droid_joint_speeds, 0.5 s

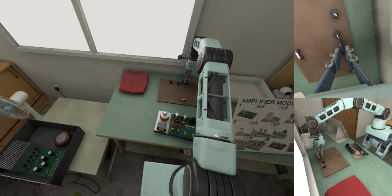R joints 6 68 1 45 -1 68 88, 710 -68 63, 0 0 -100, 100 -6 0, 16. Torso joints 366. Base. Camera -5 143 697, 62 7 -78, 11 -99 0

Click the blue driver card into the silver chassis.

[0.00, -0.02, 0.00, 0.03, 0.00, -0.03, 0.00, 1.00, 0.000, 0.000, 0.000, 0.000]
